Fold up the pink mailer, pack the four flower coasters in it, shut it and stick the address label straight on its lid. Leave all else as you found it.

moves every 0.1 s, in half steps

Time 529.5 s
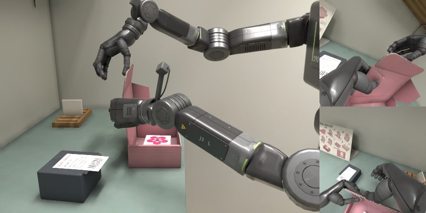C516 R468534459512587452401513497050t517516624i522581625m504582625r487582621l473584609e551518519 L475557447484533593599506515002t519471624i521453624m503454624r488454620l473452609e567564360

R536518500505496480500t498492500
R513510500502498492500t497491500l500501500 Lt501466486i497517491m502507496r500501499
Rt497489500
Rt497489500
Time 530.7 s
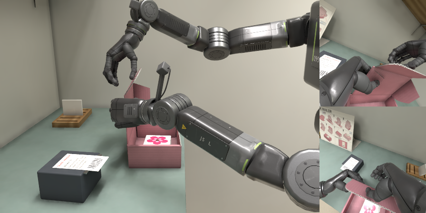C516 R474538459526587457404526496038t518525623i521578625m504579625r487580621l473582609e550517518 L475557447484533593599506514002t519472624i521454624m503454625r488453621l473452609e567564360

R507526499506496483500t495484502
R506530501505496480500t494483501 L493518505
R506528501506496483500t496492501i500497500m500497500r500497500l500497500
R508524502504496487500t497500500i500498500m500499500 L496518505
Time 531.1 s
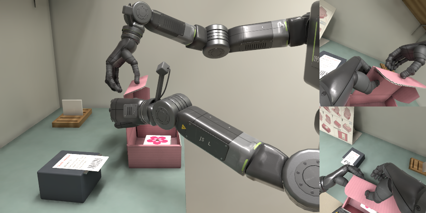C516 R476542458537584461408539494045t517518624i521577625m504577625r487578621l473580609e549515513 L475557447484533593599506514002t519471624i521454624m503454625r488453621l472452609e567564360

R509520500504496491500t499511499i500495500m500498500 L499518506
R508518502504496491500t500519496i500492499m500497499 L502518505
R508516502504496493500t500520495i500491498m500495499r500497500l500497500
R508516502503498495500t500524493i500489498m500493499 L505518504t500469487i497520490m503510495l501501500
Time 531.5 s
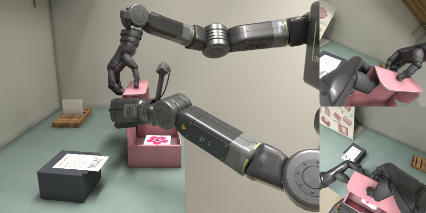C516 R478545459544582464411544493027t518530622i521570624m504574624r487575621l473577609e548514510 L475557447484533593599507515002t519470624i521452625m502453625r488453621l472451609e567564360

R508516502504498495500t497492502i500503501m500499501 L506518505
R511516501t496485503i500505502 L506518505
R510516503504498497500t496481503i500507501 L506518505
R505512504t496487501i500503500
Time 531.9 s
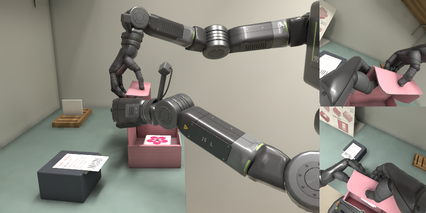C516 R480547459546582466412547493042t516517625i521574625m504573625r487574621l473576609e548515510 L476557447484533593599507515002t519471624i521453625m502453625r488453621l473451609e568564360

Rt497493500i500499500
Ri500499500
Rt500511499i500497500m500498500r500495500l500495500
Rt501513499
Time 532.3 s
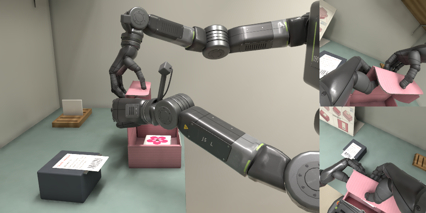C516 R480547459546582466412547493044t515514625i521573625m504573625r487572622l473574609e548515510 L476557447484533593599507515002t519471624i521453625m502453625r488453621l473451609e568564360

Rt501514499
Rt500510499r500498500
Rm500498499
Lt500471490i498517492l499501499
Rm500499500 L505508503496500498500t500487497i499508497m501504498r500501500l500501500
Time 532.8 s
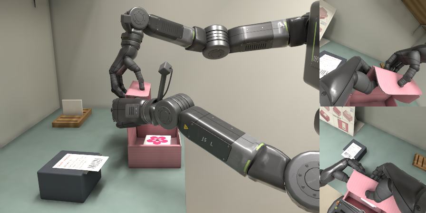C516 R480547459546582466412547493039t516518625i521572625m504573625r487572622l473571609e548515510 L476557447484533593599507515002t519471624i521453625m502453625r488453621l473452609e568564360

Rt499507499m500499500 L514496498t500501500i500499500m500499500r500499500l500499500
Rt500507499 L517486493496500500500r500499500l500499500
Rt499502500i500502500m500501500r500503500l500505500 L518480486495500502500t501501500i500498501m500499500r500498499l500498500
Rt499503500 L517480479495500502500t501501499i500497501m500498499r500498499l500498500
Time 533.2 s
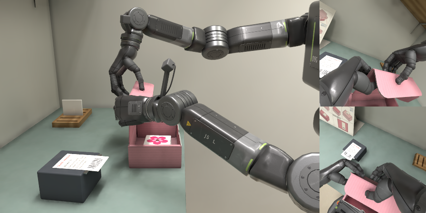C516 R480547459547582466412547493039t516517625i521572625m504572625r487571622l473572609e548515510 L478555446484536592599508514007t518474624i521452625m502451626r487450621l472449610e569564358

L514488476491502500500t501503499i500495501m500497499r500496500l501497500
Rt498506499 L512492470481502497500t499506500i501484500m500486499r500489500l501488499
Ri500499500m500499500r500499500l500499500 L509492464470502497500t497511500i500475498m501477499r501480500l500480500
R502504501t499509499i500498500r500495500l500494500 L501490456464504496500t496513500i500475497m502478498r501477499l500484500
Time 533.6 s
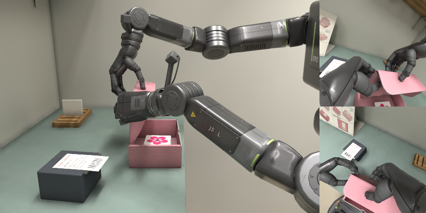C516 R480547459546582466412547493042t516516625i521573625m504573625r487574622l473576609e548515510 L481554439486548586599508512027t518481624i522439626m502438625r487439621l472438609e568560352

R502506501t500512498i500496499r500494500 L493488454463508498500t497500500i499492499m502493500r500493500l500494500
R501508503500502500500m500499500 L492496462466514497500t499500500i500500501m501500500r500498500l500496499
R501510503i500498500 L491510473470520497500t500503500i500499501m501497501r500497501l500491500
R503510504t500508499 L491524487472526498500t500511500i500490500m500489500r500489500l500486500
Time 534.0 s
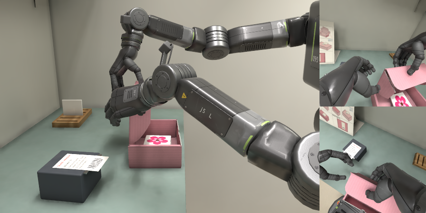C516 R480548459547582466412547493036t516520624i521570624m504572625r487568622l473570609e548516510 L480554431493567574600507502040t515484624i521429625m504429625r488429621l473429609e562550345

R504510502501500498500t499501500i500503501m500501500r500503500l500503500 L495532497477528497500t500516500i500485500m500484500r500485500l500483500
R504510502r500505500l500505500 L497534505479530497500t500517500i500483500m500483500r500483500l501487499
Ri500502500 L497534510479530497500t500513500i500486500m500487500r500486500l500488497
R501504503t498504500 L496532513479530497500t500506500
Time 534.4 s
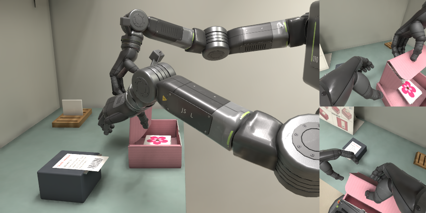C516 R480549459548581466413548493040t516517624i521572625m504572625r487572622l473574609e548516510 L479563430512580559597503477080t515504624i521409625m504409625r488408622l473409608e556545348

L498530517479532497500t500499500
Rt498507500 L497528519479532498500t500496500
L497528521479532498500t500496500
Rt497508500 L500530522483530498500t500497500
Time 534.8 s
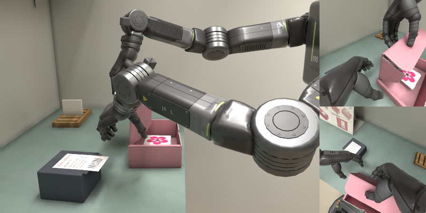C516 R480549459548581466413548493040t516517625i521572625m504572625r487573622l473575609e548516510 L478571433527587541589495454081t515502624i521406625m504406625r488405621l473405607e549541356

Rt497509499 L504532524486528497500
Rt497510499 L506534525488528497500
L505534527490528497500
Rt497510499 L511534528492524498500
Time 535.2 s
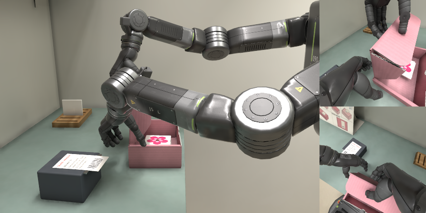C516 R480549459548581466413548493038t516520625i521572625m504572625r487573622l473575609e548516510 L479579438536589527576488437080t515501624i521406625m504406625r488405621l473405607e545539367

L518528527496518500500
L516520517497512501500
hold
Rt497507498
